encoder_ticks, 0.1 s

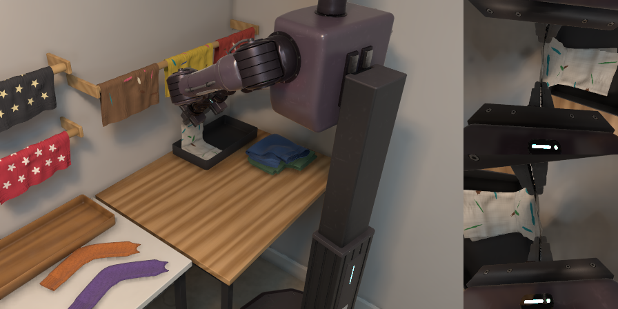R joints 37 9 -38 51 -18 -38 -49, 709 -84 958, 60 16 -79, 77 16 62, 2. L joints 62 9 -95 51 -23 -30 30, 688 13 957, 64 -11 -76, -77 -16 -62, 2. Torso joints 943. Base. Camera -620 911 1822, 63 -55 -54, -65 -76 3
2472,2149,1621,2631,1841,1613,1491,2,2748,2154,962,2628,1787,1701,2384,2,943,0,0,2048

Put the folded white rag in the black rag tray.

2514,2113,1617,2532,1850,1643,1477,0,2740,2118,964,2546,1795,1745,2365,0,943,0,0,2048
